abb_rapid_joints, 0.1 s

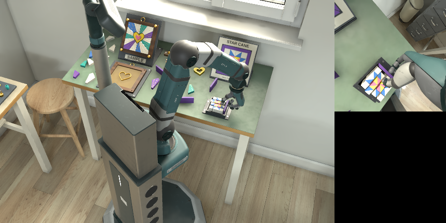R joints 8 11 122 48 51, 432 -18 827, -33 52 -79, 40 -68 -61, 3, tips 17 31 124, 18 57 108, 5 40 64. Torso joints 468. Base. Camera -520 -737 2108, 42 51 -75, 76 -64 0
MoveAbsJ [8.3,10.9,122.4,47.9,50.6], vmax, fine, tool0;
g_MoveTo 2.9;
Set_thumb [17.1,30.7,123.8];
Set_index [18.5,56.9,108.1];
Set_middle [5.4,40.2,63.7];
Set_torso [468.0];
Set_base [0.0,0.0,0.0];

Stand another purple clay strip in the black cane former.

MoveAbsJ [8.2,10.0,121.9,49.2,51.3], vmax, fine, tool0;
Set_thumb [16.9,30.6,123.8];
Set_index [18.5,57.2,107.9];
Set_middle [5.6,40.7,64.2];
